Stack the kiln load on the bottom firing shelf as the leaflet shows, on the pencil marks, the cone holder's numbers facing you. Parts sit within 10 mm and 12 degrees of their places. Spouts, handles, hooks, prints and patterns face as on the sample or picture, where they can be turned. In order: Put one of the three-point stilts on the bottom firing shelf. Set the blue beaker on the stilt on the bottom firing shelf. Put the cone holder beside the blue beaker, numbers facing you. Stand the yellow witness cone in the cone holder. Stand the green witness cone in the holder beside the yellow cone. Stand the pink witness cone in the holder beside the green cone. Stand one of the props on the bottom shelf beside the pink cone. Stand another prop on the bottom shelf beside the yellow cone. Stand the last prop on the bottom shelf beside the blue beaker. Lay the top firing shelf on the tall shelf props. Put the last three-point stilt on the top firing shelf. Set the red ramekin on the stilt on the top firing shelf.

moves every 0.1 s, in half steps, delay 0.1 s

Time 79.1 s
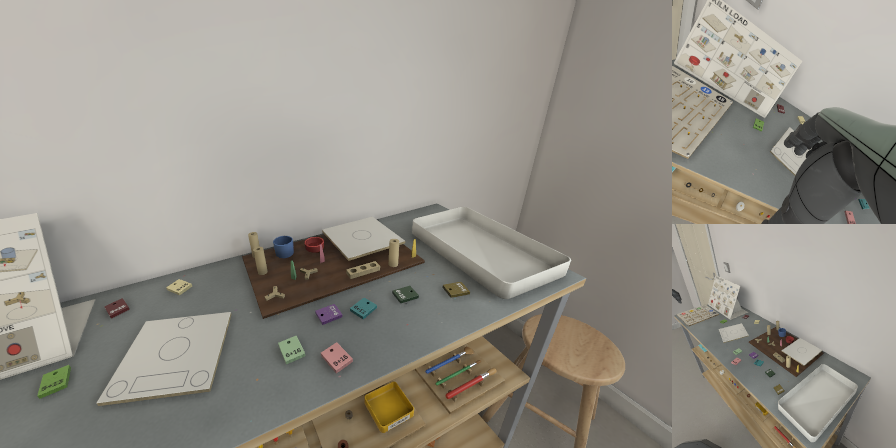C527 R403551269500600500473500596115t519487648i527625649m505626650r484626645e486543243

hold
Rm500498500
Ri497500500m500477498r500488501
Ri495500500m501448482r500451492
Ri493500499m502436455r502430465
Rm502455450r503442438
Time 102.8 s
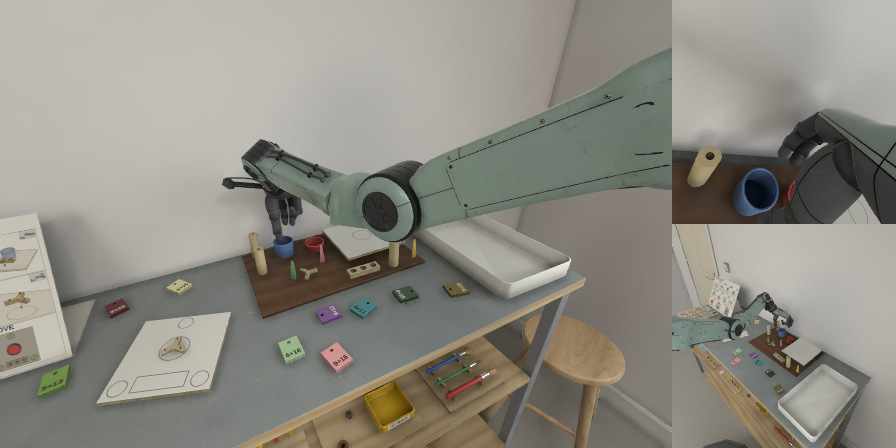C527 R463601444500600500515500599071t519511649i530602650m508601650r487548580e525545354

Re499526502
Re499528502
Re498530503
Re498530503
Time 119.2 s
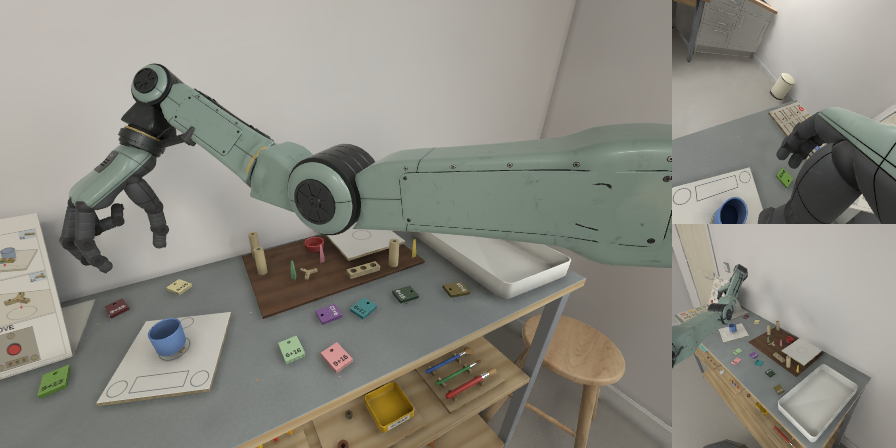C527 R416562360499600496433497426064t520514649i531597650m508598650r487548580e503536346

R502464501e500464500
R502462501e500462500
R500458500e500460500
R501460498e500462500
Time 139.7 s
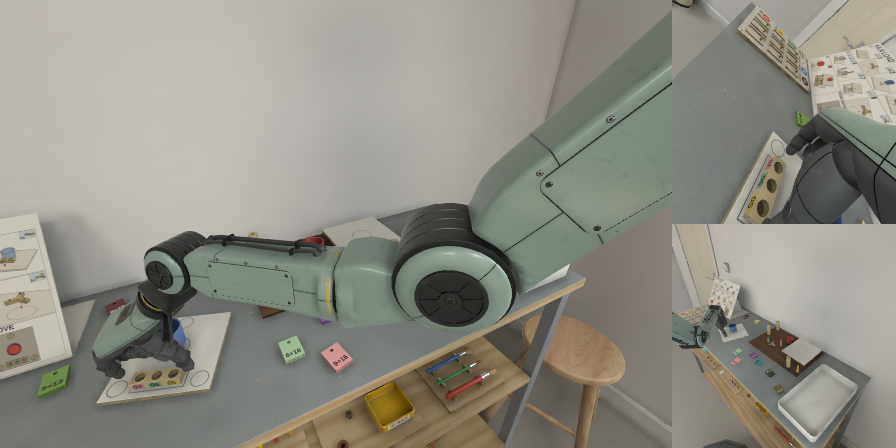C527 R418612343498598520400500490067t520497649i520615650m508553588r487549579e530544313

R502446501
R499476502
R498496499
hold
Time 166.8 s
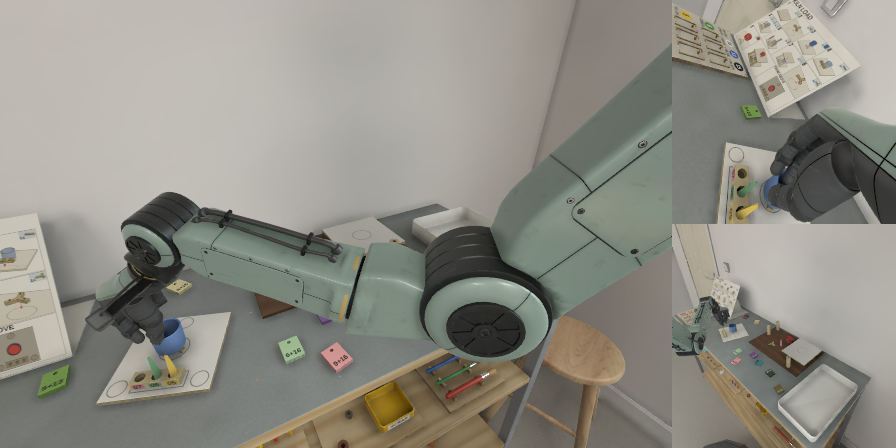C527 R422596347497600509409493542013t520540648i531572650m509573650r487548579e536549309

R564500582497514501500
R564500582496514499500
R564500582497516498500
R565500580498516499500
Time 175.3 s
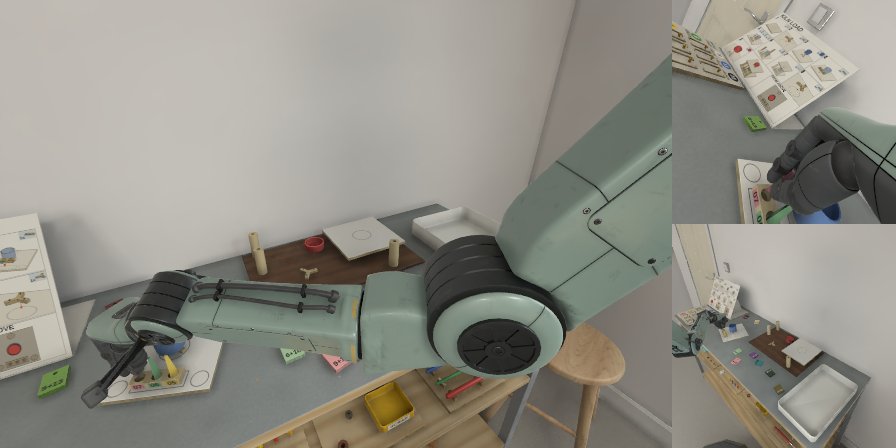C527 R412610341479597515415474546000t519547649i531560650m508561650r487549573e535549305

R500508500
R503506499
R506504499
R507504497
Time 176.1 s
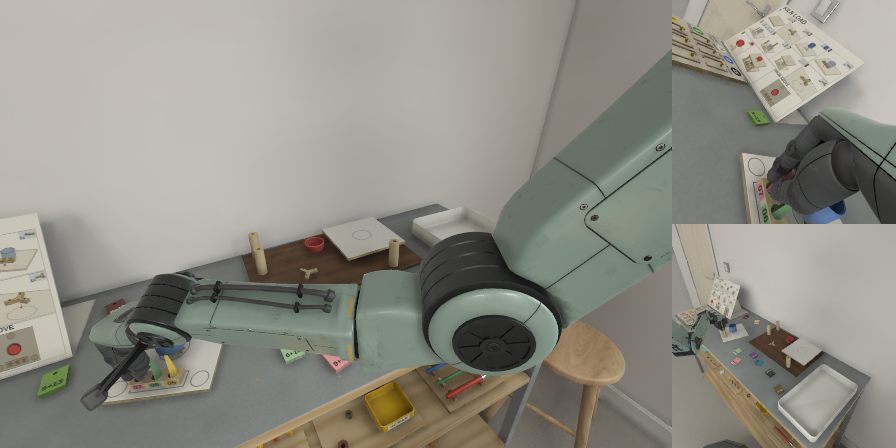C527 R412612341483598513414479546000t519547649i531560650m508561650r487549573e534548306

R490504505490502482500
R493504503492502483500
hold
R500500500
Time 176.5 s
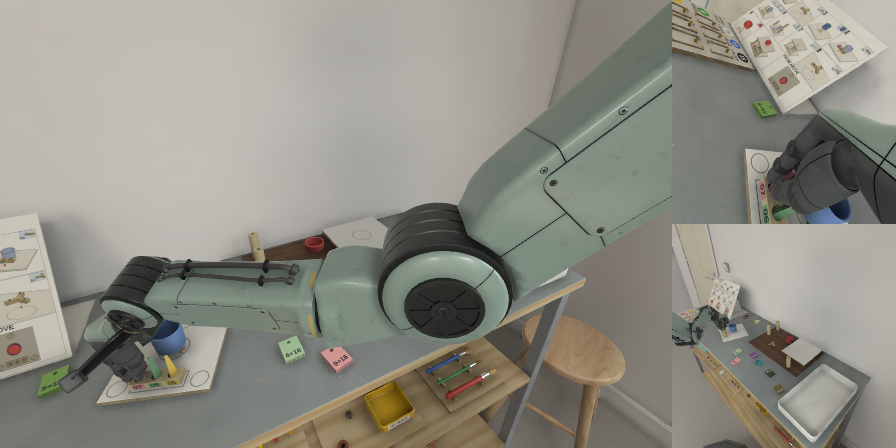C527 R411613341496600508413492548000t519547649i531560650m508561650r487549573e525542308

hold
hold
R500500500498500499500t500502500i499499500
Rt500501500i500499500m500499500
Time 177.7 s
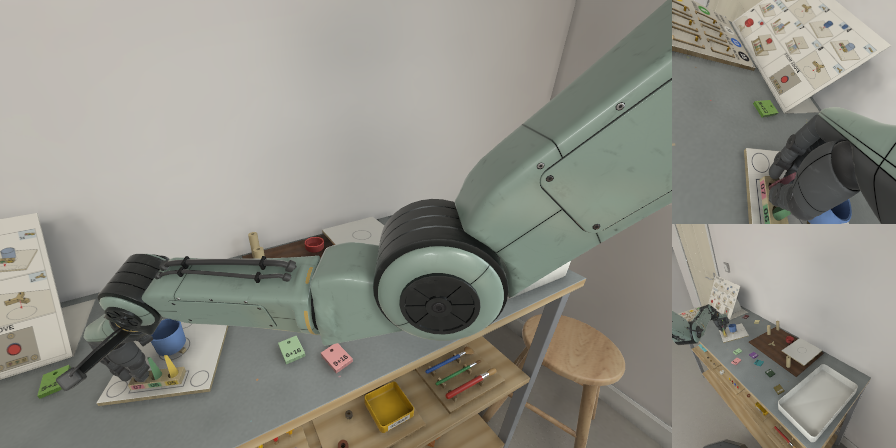C527 R411613341496600507413493548007t519541649i531568650m508568650r487549575e524541309

R500490500r500500503
R500472500
R500454500r500500501
R502442501
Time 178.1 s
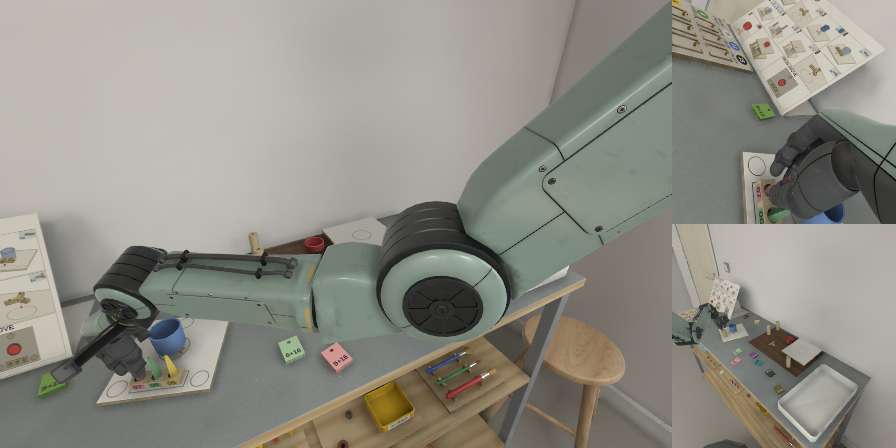C527 R411609341496600507413493548007t520543649i531569650m508569650r487548579e525541308

R502440501
R500444500
R500462500
R498484499
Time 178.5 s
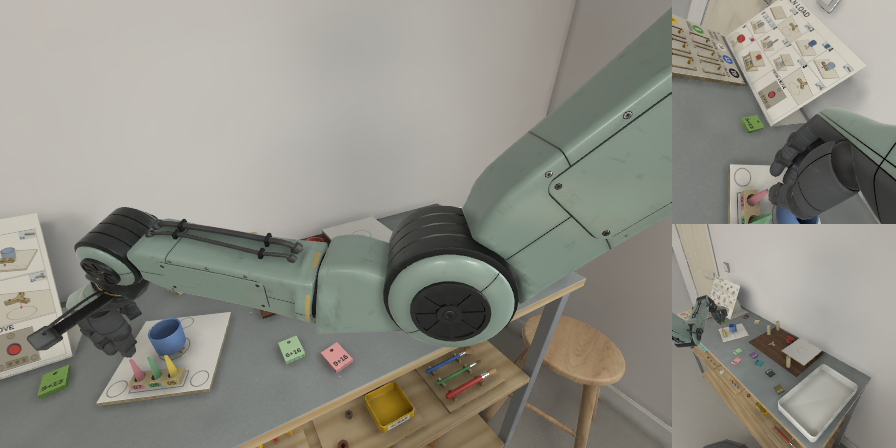C527 R411597341496600507413493548007t520543649i531570650m508569650r487548579e526542308

hold
R500500500
hold
R507498514t500497500i500503500m500504500
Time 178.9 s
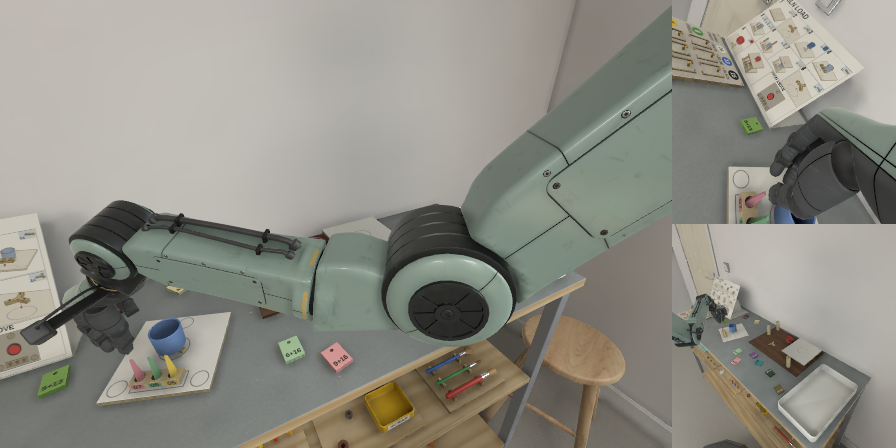C527 R411596341496600507413493548007t520543649i531570650m508569650r487548579e526542308

R516498537500504500500t500493500i500506500m500507500
R527496561498508499500t500491500i500509500m500510500
R536494581498510499500t500489500i500511500m500511500
R544494591498512499500t500491500i500509500m500508500
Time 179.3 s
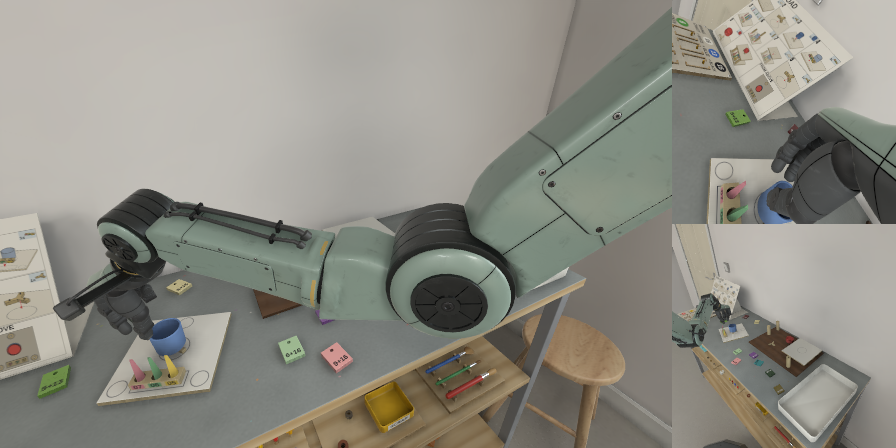C527 R415595351497600507415494552023t519535649i531577650m508578650r487548579e528543311

R544494593498512499500
R543492592498512499500
R543492592498512499500
R543492592497512498500
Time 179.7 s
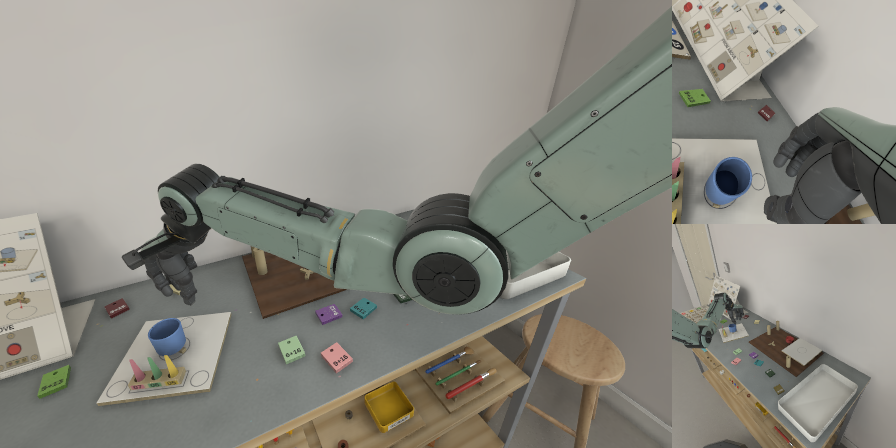C527 R425594372498600505420495559037t519528649i531584650m508584650r487548579e531544319

R544492593497512498500
R544494593498514499500
R544494593498514499500
R543492592498512499500
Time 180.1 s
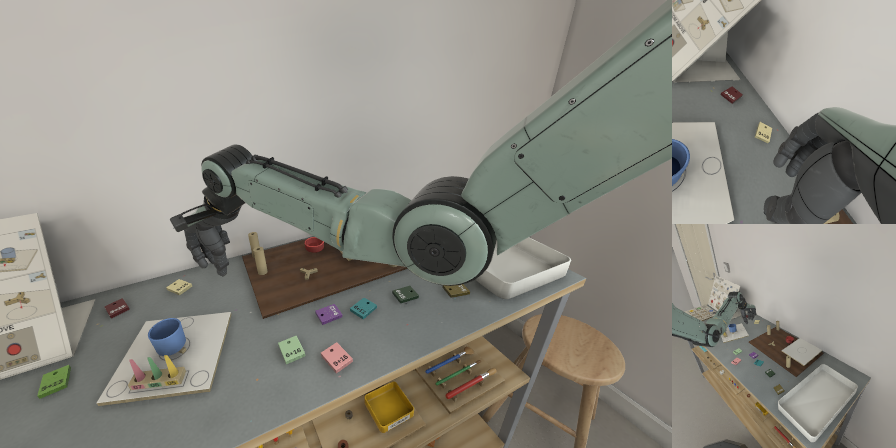C527 R435592392499600503426498567037t519528649i531584650m508584650r487548579e534542327

R543492592498512499500
R541494591498512499500
R539498587500512500500
R534504572500510500500
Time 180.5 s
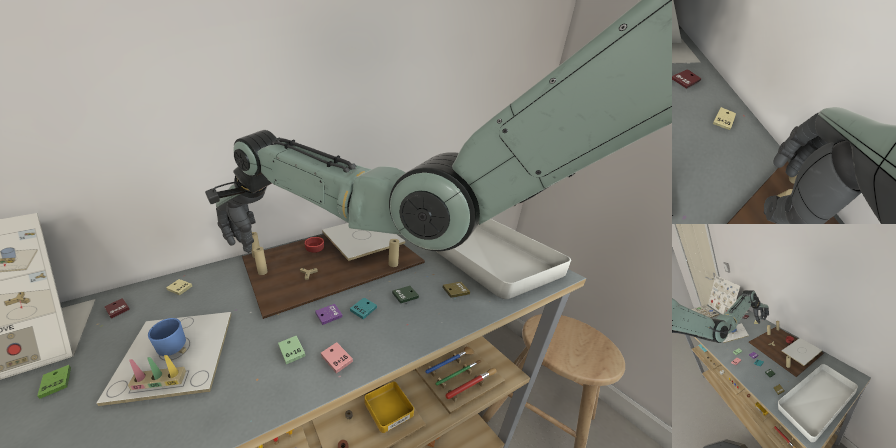C527 R444591413500600501432500574037t519528649i531584650m508584650r487548579e534538338

R525516550500506500500
R513516528500504500500
R505510510
hold
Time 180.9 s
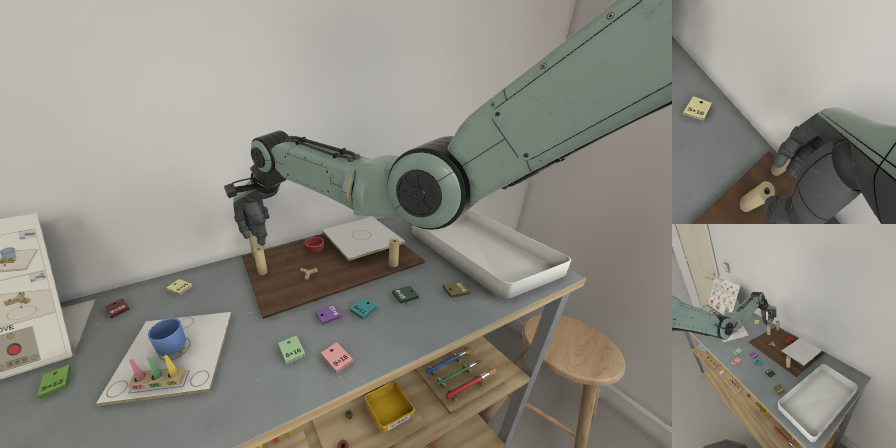C527 R449594422500600500436500577037t519528649i531584650m508584650r487548579e535534344

hold
hold
R499516497
R499534497
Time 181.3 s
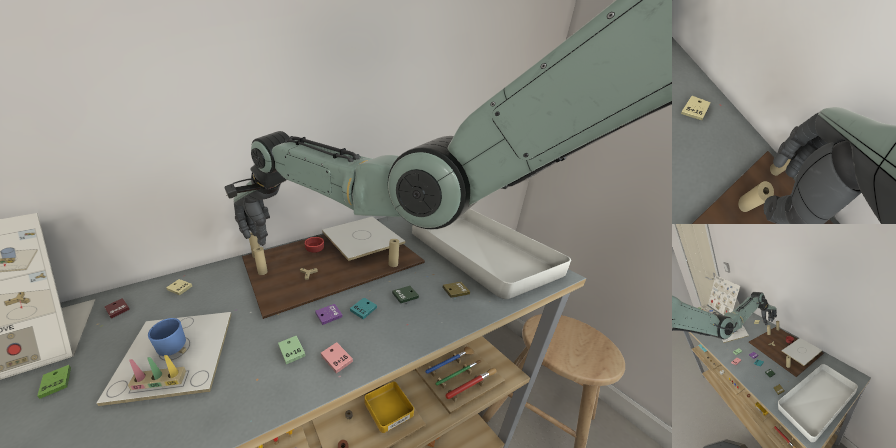C527 R449594423500600500436500577037t519528649i531584650m508584650r487548579e535534344

R500542500
R500538500
R500530500
R500520500
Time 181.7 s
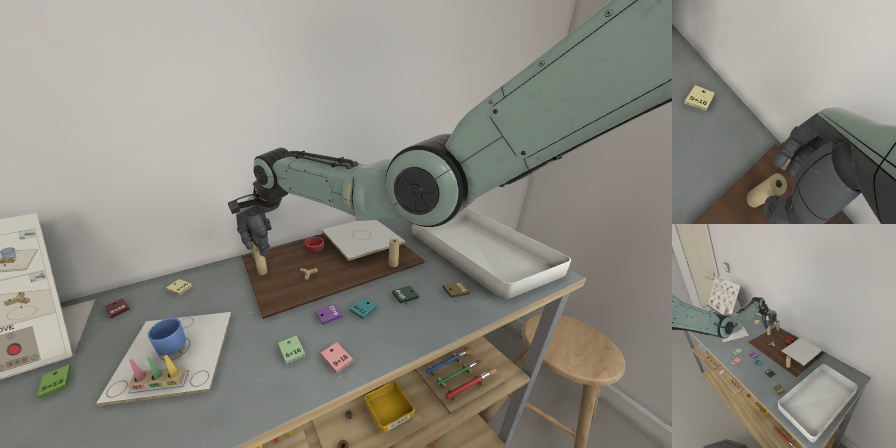C527 R449603422500600500436500577037t519528649i531584650m508584650r487548579e534533344

R500510500
hold
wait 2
Rt500503500i500498500m500498500
Rt500506500i500494500m500495500
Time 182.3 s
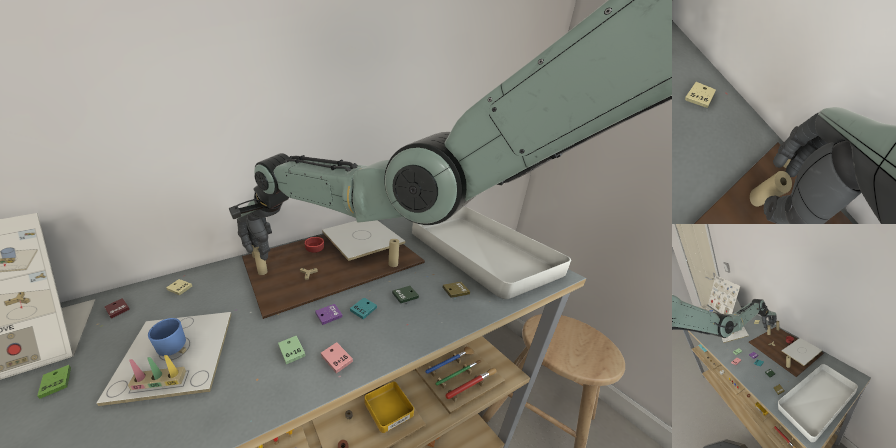C527 R449605422500600500436500577037t519528649i531584650m508584650r487548579e534533345

hold
Rt500505500i500494500m500495500
Rt500504500i500494500m500495500
Rt500504500i500494500m500495500
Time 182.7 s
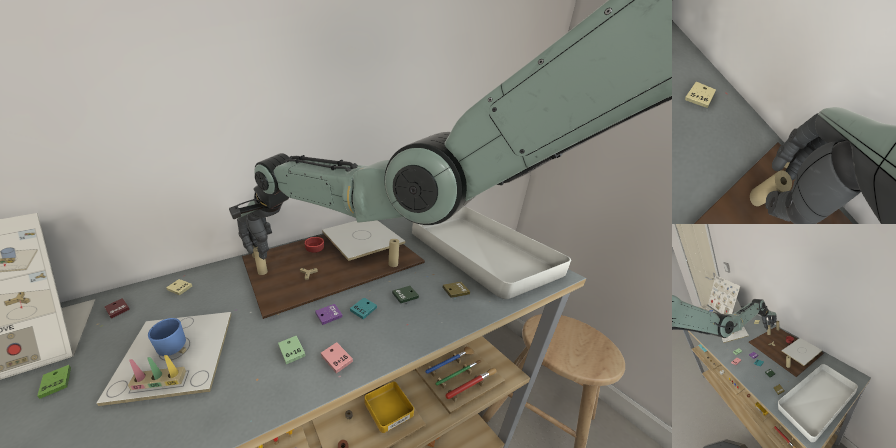C527 R449605422500600500436500577024t520534649i531577650m508578650r487548579e534533345

Rt500504500i500494500m500495500
Rt500500499i499494500m500499500
Rt500504499i499498499m500499499
Rt501509497i499498498m500497498r500500498
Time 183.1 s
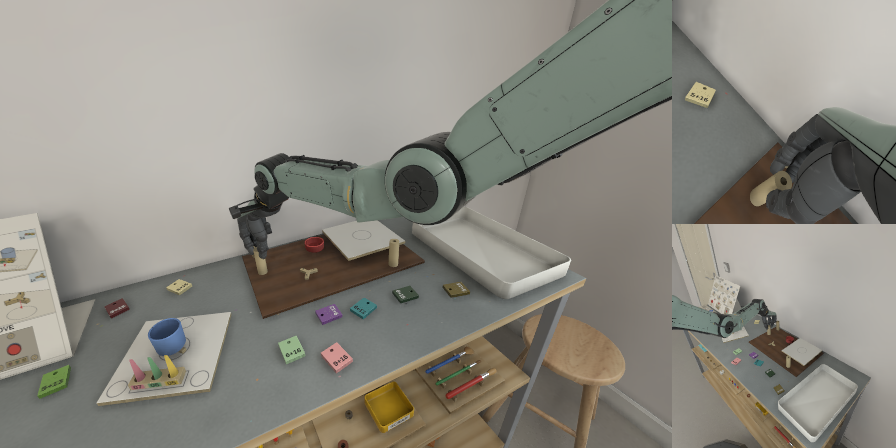C527 R449605422500600500436500577019t519535649i531571651m508574650r487548579e534533345

Rt501511497i499498498r500500496
Rt501508498
Rr500500496
Rr500500497
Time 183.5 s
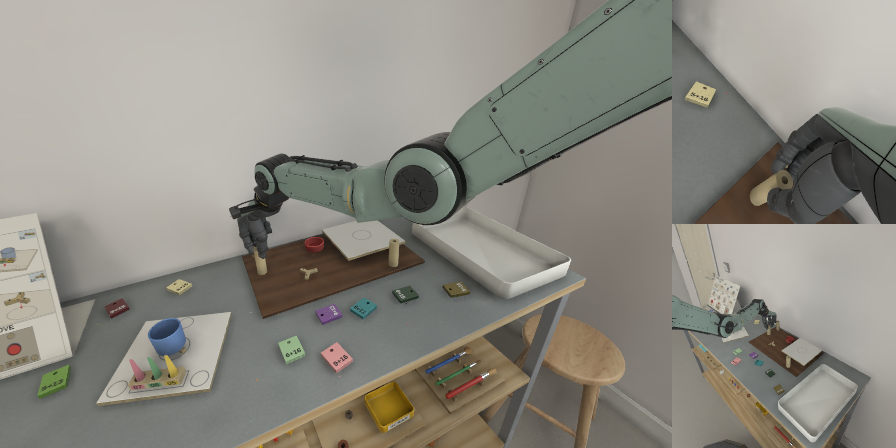C527 R449605422500600500436500577017t520537648i531573650m508575650r487548576e534533345

Rr500500497
R500494500r500501497
R499472494i500496499m500496498r500501497
R491450485500496500500r500501497
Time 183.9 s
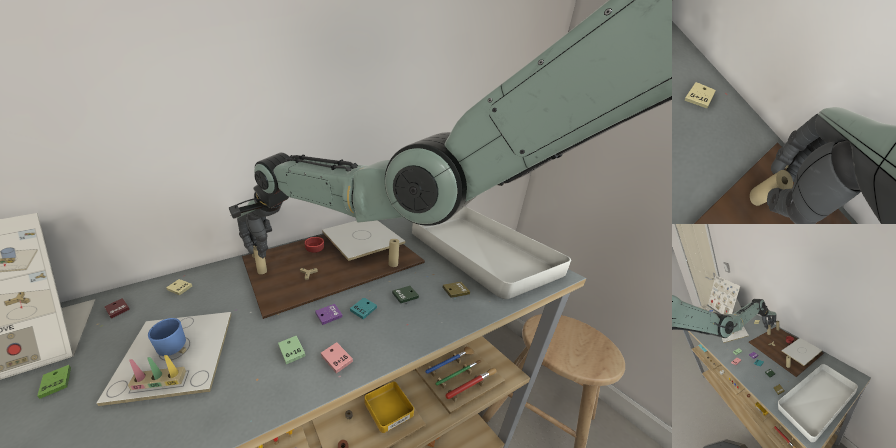C527 R449604422500600500436500577017t520537648i531573650m508575650r487549571e534533345

R475444458500492500500t501508498r500501497
R459452428500488500500t501509498i499495499m500495499
R450468412500486500500r500502499
R445476409498486499500
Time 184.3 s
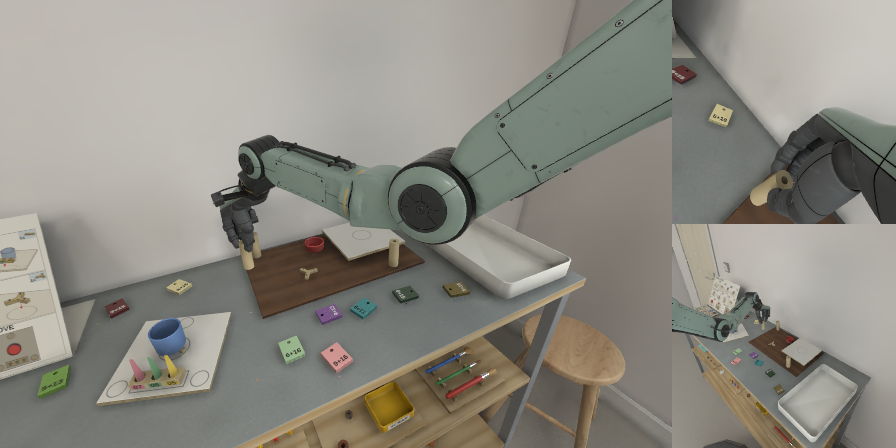C527 R442593411500600501430499572017t520537648i531572650m508574650r487550568e534537339

R446482407498488499500m500495498r499501499
R447482408500488500500
R449482410500486500500
R447480408497486501500
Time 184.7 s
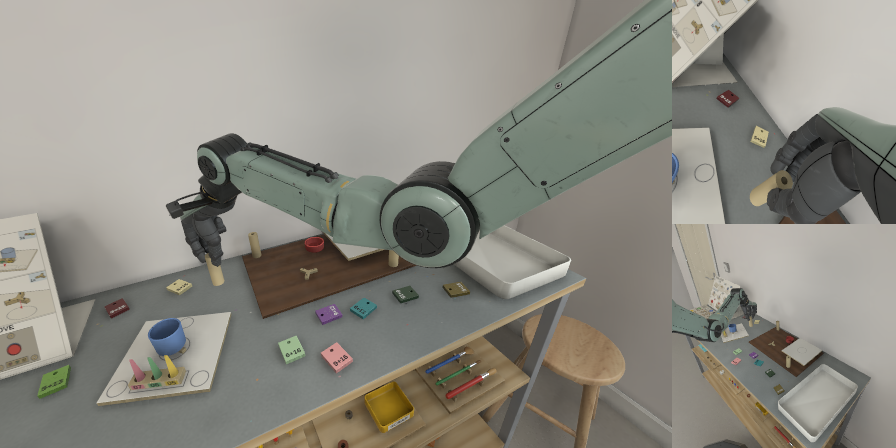C527 R430589390500600501424499565017t520537648i531572650m508574650r486552567e530538331

R446480407497488501500
R446482410500488500500
R446482410500486500500
R447482408499486502500
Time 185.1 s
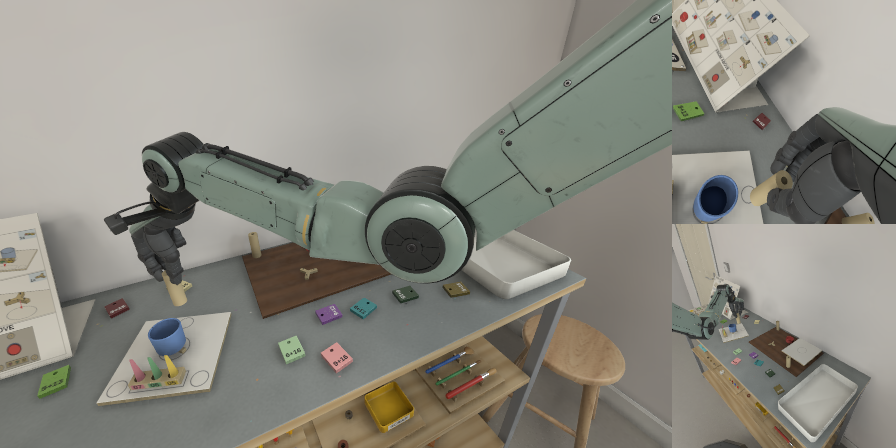C527 R418585370500600501418500557017t519537648i531572650m508574650r486552567e525537323

R447482408499486502500
R447486408498488499500
R450506412498488499500
R454528420500486500500
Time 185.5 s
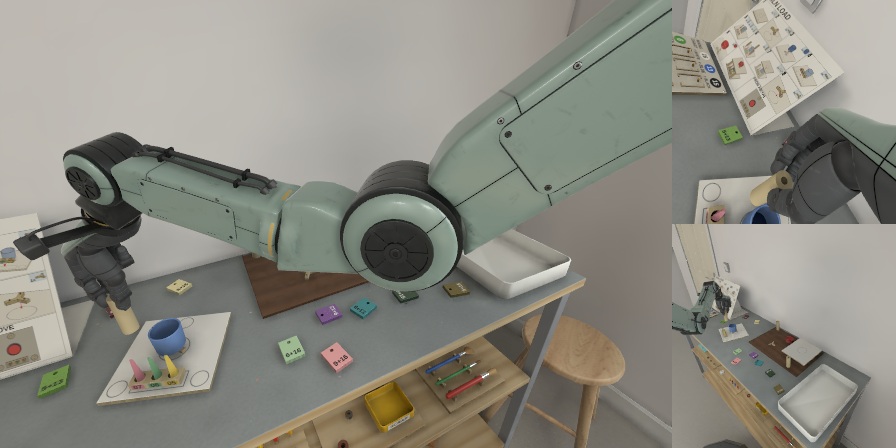C527 R406582349500600500412500548017t519537648i531572650m508574650r486552567e518533316

R470554447499488502500
R485568476499492502500
R497566493499496502500
R502548501
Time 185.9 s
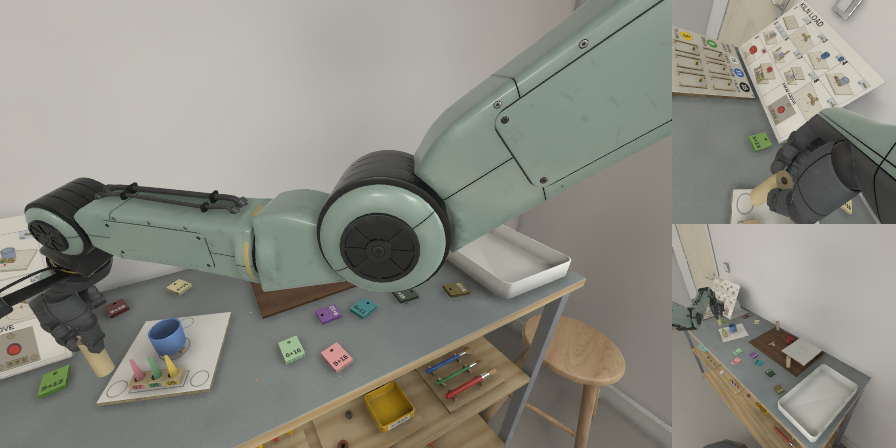C527 R401594339501600500409501541017t520537648i531572650m508574650r486552567e514530312

R502524504
hold
hold
hold
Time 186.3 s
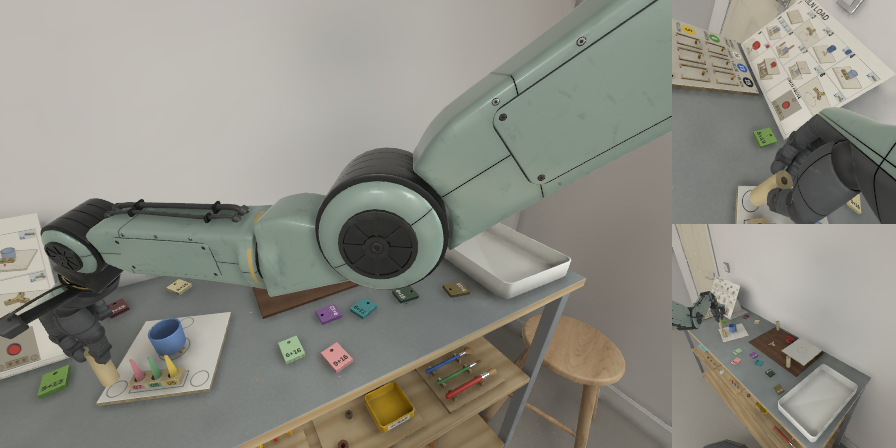C527 R401599339500600500409500541017t520537648i531572650m508574650r486552567e513529312

hold
R500500500
R501510498502500501500
R501524498503500502500
R502532497
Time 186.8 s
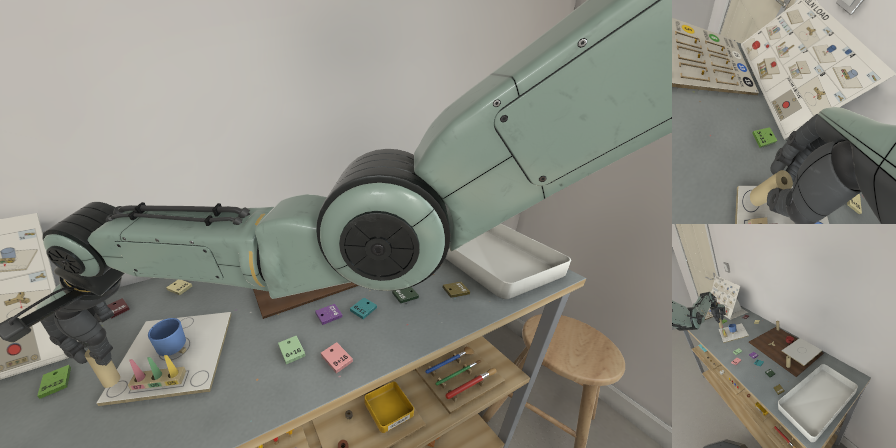C527 R401600339499600501409499541017t520537648i531572650m508574650r486552567e513530312

R501524498502500501500
R500514500
hold
hold
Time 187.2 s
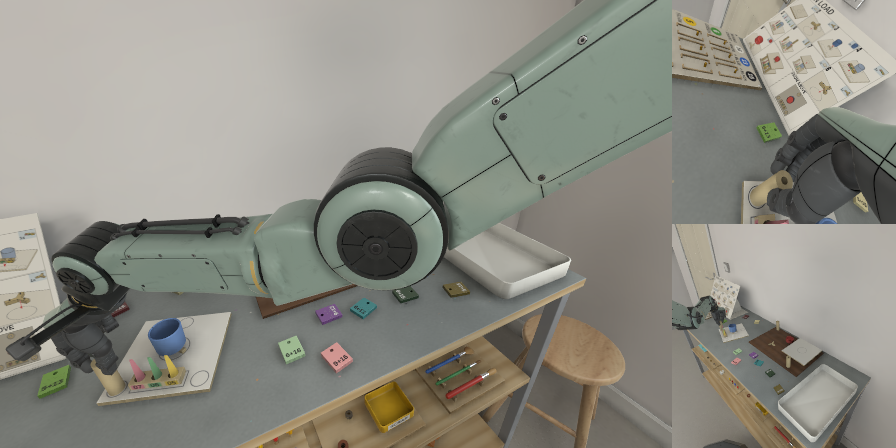C527 R401605339499600502409498541017t520537648i531572650m508574650r486552567e513529311

hold
Rt501505499i500498499m500498499
Rt500499500i500499500m500499500
Ri500501500m500501500
hold
Rt500499500i500502500m500501500
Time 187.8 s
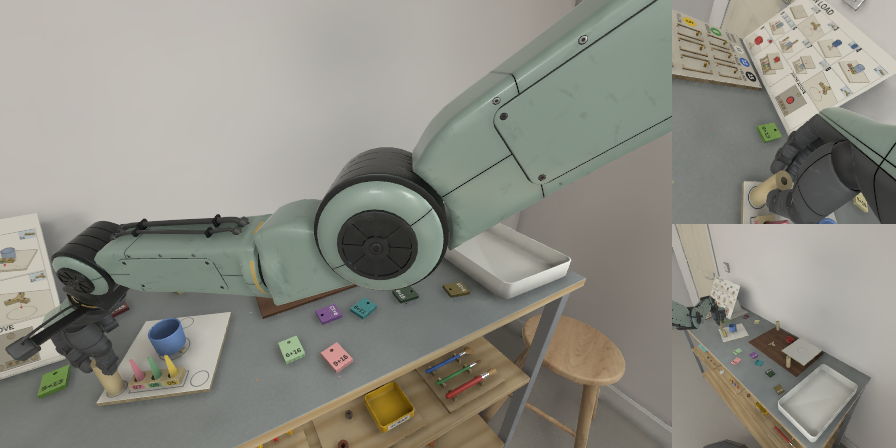C527 R401605339499600502409498541019t519535649i531572650m508575650r486552567e513529311

Rm500501500
Rt500495500i500505500m500505500
Rt500496500i500504500
Rt500498500i500505500r500498504
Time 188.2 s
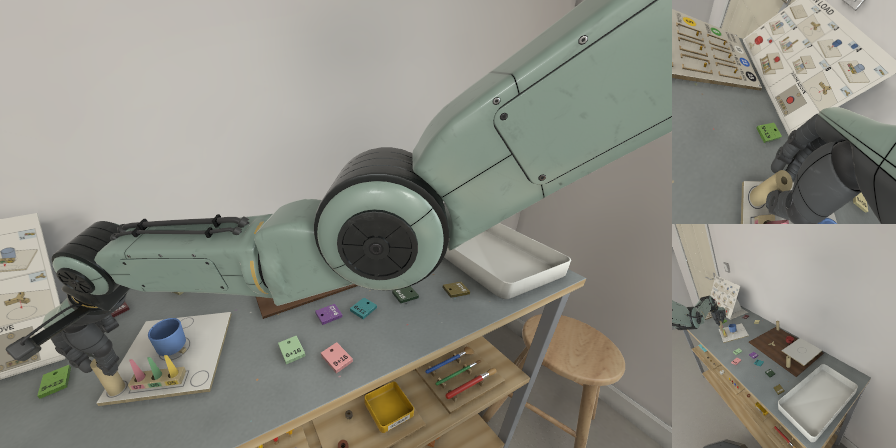C527 R401605339499600502409498541023t519534649i531575650m508577650r486552567e513529311

Rr500499506
R500486500t500501500r500500508
R500462500r501499507
R500444500r501499505
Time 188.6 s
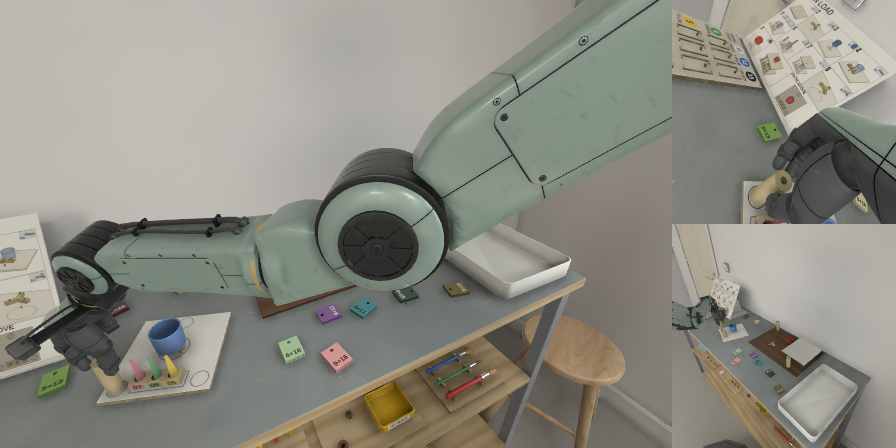C527 R401604339499600502409498541029t519532649i531580650m508580650r486550573e513529311

R502438501r501498504
R502450501
R500476500
hold
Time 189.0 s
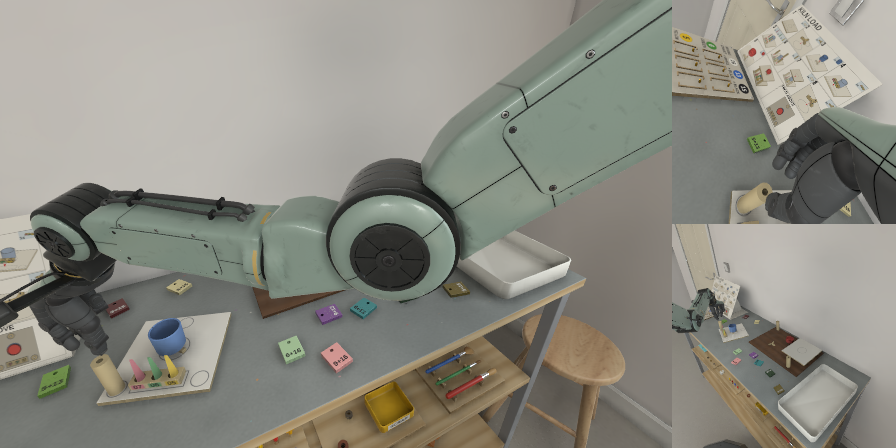C527 R401592339498600502409498541029t519532649i531580650m508580650r487548579e515532311

hold
hold
R525500514500502500500t500497500i499503500m500503500
R550500530500506500500t500496500i499504500m500504500
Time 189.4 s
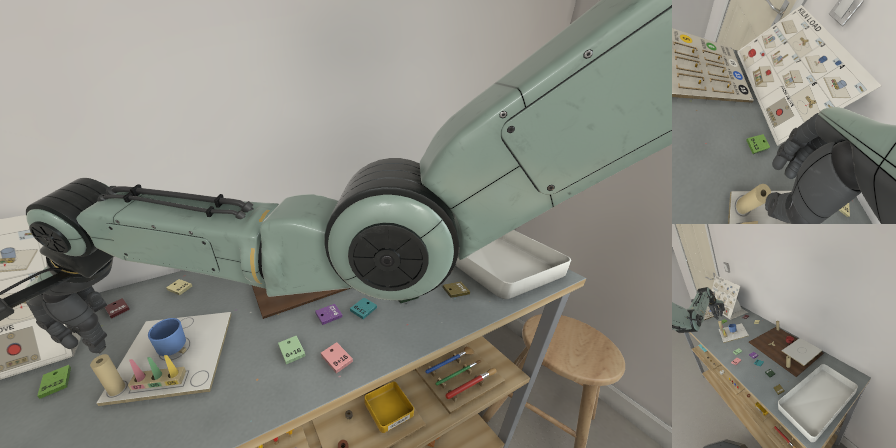C527 R401591339499600502409498541029t519532649i531580650m508580650r487548579e515531311

R573500545500510500500
R585498556500512500500
R590502556499512497500
R590502556499512497500
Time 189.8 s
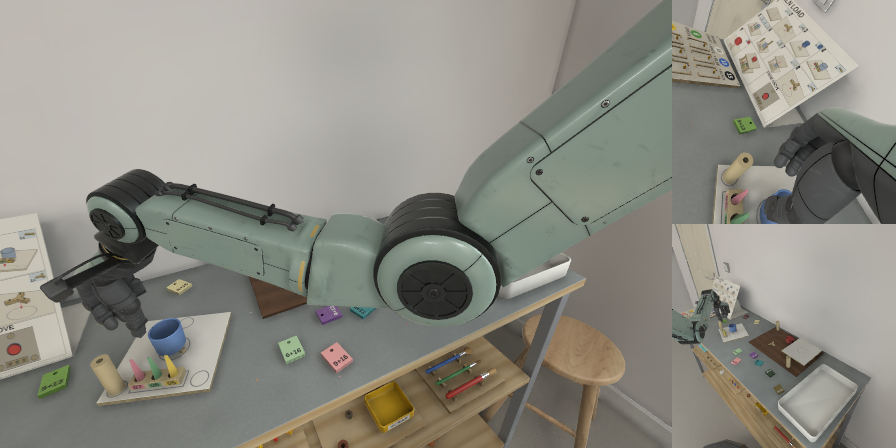C527 R415591348498600502412497547037t519528649i530584650m508584650r487548579e527542313

R590500556499512497500
R592500557499512497500
R592500557500512500500
R590502556500512500500
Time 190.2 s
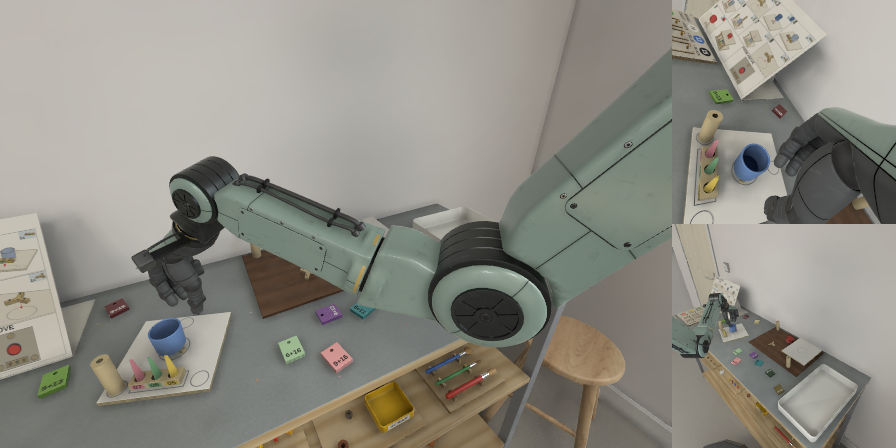C527 R435591360499600501417498555037t519528649i530584650m508584650r487548579e541551314

R591502555499512497500
R590500556499512497500
R590500556499514497500
R590500556499514497500
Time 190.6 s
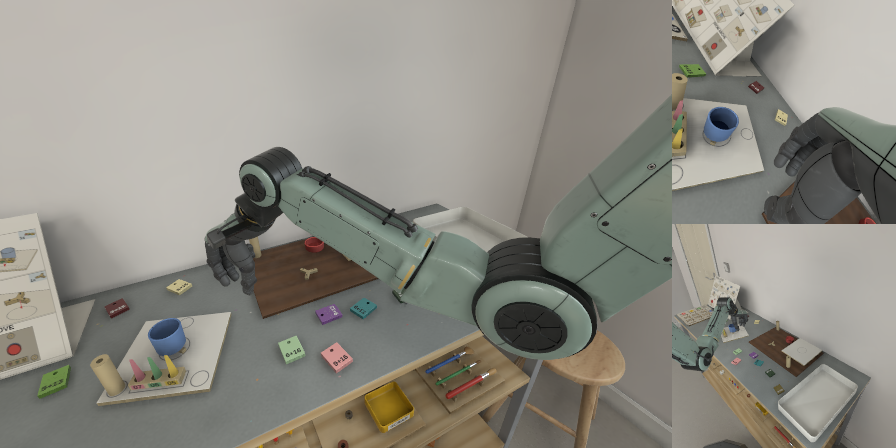C527 R455591373499600501422498562037t519528649i530584650m508584650r487548579e554556315

R592500557501512498500
R590500556501512498500
R588500555498512499500
R588500555498512499500
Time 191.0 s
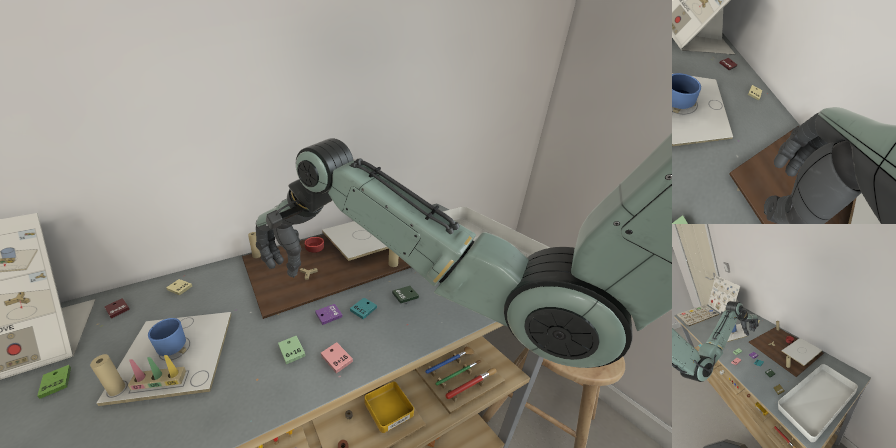C527 R475591385499600501428499570037t519528649i530584650m508584650r487548579e564560315

R590500556501512498500
R589498558501512498500
R590500556501514498500
R588500555501512498500
